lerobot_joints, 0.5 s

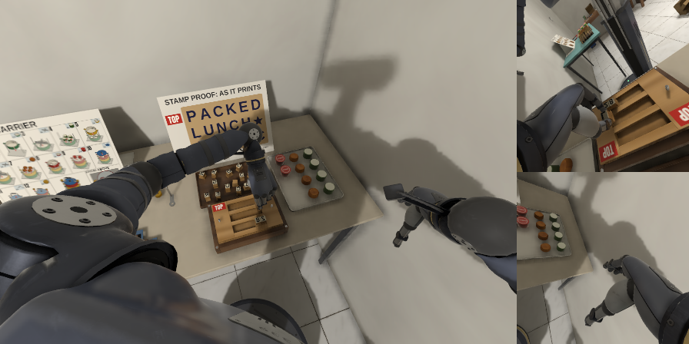R joints 52 45 -59 133 35 -98 69, 458 -146 261, 0 0 -100, 100 0 0, 96, tips 15 -12 123, 21 106 124, 4 106 125, -13 107 122, -28 104 102. L joints 35 40 -44 87 94 -100 -100, 410 203 105, -8 -9 -99, 68 72 -12, 5, tips 15 -32 124, 16 -60 125, 6 -45 63, -10 -43 56, -22 -42 51. Torso joints 784. Base. Head 29 52. Camera 115 37 708, 53 30 -79, 49 -87 0
{"right_j1.pos": 51.9, "right_j2.pos": 44.7, "right_j3.pos": -58.6, "right_j4.pos": 132.6, "right_j5.pos": 35.5, "right_j6.pos": -97.8, "right_j7.pos": 68.7, "right_grip.pos": 100, "right_thumb_x.pos": 14.9, "right_thumb_y.pos": -12.0, "right_thumb_z.pos": 123.1, "right_index_x.pos": 21.1, "right_index_y.pos": 105.7, "right_index_z.pos": 124.2, "right_middle_x.pos": 3.9, "right_middle_y.pos": 106.3, "right_middle_z.pos": 125.3, "right_ring_x.pos": -12.5, "right_ring_y.pos": 106.7, "right_ring_z.pos": 121.6, "right_little_x.pos": -28.1, "right_little_y.pos": 104.4, "right_little_z.pos": 102.2, "left_j1.pos": 34.6, "left_j2.pos": 39.8, "left_j3.pos": -43.8, "left_j4.pos": 86.7, "left_j5.pos": 93.8, "left_j6.pos": -99.5, "left_j7.pos": -99.6, "left_grip.pos": 6, "left_thumb_x.pos": 15.2, "left_thumb_y.pos": -32.1, "left_thumb_z.pos": 124.1, "left_index_x.pos": 15.9, "left_index_y.pos": -60.1, "left_index_z.pos": 125.1, "left_middle_x.pos": 6.5, "left_middle_y.pos": -45.0, "left_middle_z.pos": 62.6, "left_ring_x.pos": -10.2, "left_ring_y.pos": -43.0, "left_ring_z.pos": 55.7, "left_little_x.pos": -21.8, "left_little_y.pos": -41.8, "left_little_z.pos": 51.0, "t1.pos": 784.2, "forward.pos": 0.0, "left.pos": 0.0, "turn_left.pos": 0.0, "pan.pos": 29.4, "tilt.pos": 52.3}

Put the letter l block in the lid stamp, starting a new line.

{"right_j1.pos": 51.9, "right_j2.pos": 44.8, "right_j3.pos": -58.6, "right_j4.pos": 132.5, "right_j5.pos": 35.5, "right_j6.pos": -97.8, "right_j7.pos": 68.7, "right_grip.pos": 100, "right_thumb_x.pos": 14.9, "right_thumb_y.pos": -12.0, "right_thumb_z.pos": 123.1, "right_index_x.pos": 21.1, "right_index_y.pos": 105.6, "right_index_z.pos": 124.3, "right_middle_x.pos": 3.9, "right_middle_y.pos": 106.3, "right_middle_z.pos": 125.3, "right_ring_x.pos": -12.6, "right_ring_y.pos": 106.7, "right_ring_z.pos": 121.6, "right_little_x.pos": -28.1, "right_little_y.pos": 104.3, "right_little_z.pos": 102.2, "left_j1.pos": 33.4, "left_j2.pos": 38.8, "left_j3.pos": -44.4, "left_j4.pos": 83.8, "left_j5.pos": 92.4, "left_j6.pos": -97.8, "left_j7.pos": -101.8, "left_grip.pos": 0, "left_thumb_x.pos": 16.1, "left_thumb_y.pos": -42.9, "left_thumb_z.pos": 120.2, "left_index_x.pos": 17.4, "left_index_y.pos": -49.7, "left_index_z.pos": 121.6, "left_middle_x.pos": 6.4, "left_middle_y.pos": -45.0, "left_middle_z.pos": 62.5, "left_ring_x.pos": -10.3, "left_ring_y.pos": -43.3, "left_ring_z.pos": 55.4, "left_little_x.pos": -21.3, "left_little_y.pos": -41.7, "left_little_z.pos": 51.0, "t1.pos": 784.2, "forward.pos": 0.0, "left.pos": 0.0, "turn_left.pos": 0.0, "pan.pos": 29.4, "tilt.pos": 52.3}
